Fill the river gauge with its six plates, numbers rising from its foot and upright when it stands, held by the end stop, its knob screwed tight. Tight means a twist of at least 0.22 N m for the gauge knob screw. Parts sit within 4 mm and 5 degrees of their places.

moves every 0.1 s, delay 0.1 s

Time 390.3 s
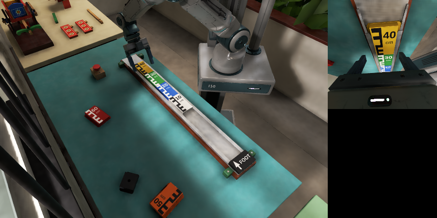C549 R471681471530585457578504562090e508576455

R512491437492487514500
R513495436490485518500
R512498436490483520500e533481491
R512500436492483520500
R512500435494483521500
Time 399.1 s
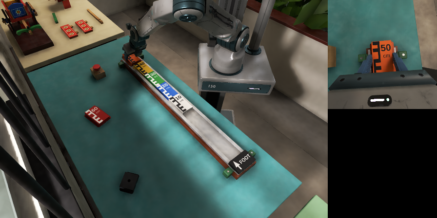C549 R451689505468585542580500560055e517584429

R519501476e522501479
R521500472e526502477
R522500472e528503475
R521500473e528504476
R519500476e526505479
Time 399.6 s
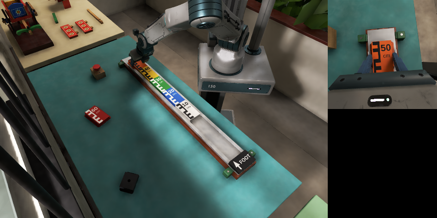C549 R462689491468585542580500560055e531584417

R514499482e521505484
R509500489e513504490
R505500495e506502495
Re502501499
hold
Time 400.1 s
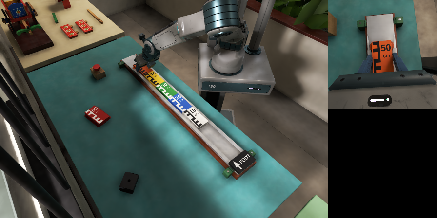C549 R467689484468585542580500560055e538586412

hold
R500500501500500499535
hold
R500499500500500500500
hold
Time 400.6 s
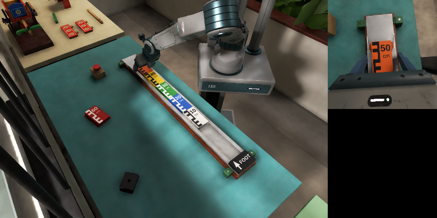C549 R467689484469585542580500560090e538586412

R500499499
R497491495
R493482489
R486480476500499500500
R479483464500498500500
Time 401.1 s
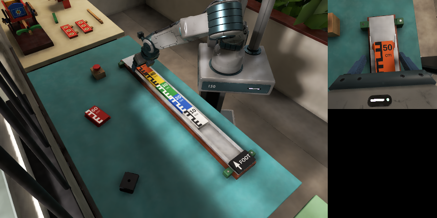C549 R465684480469585542580500560090e543589407

R475489457500496500500
R473493455500495500500
R473496454500495500500
R473498453499495500500e501521488
R473500453499495500500e498520490
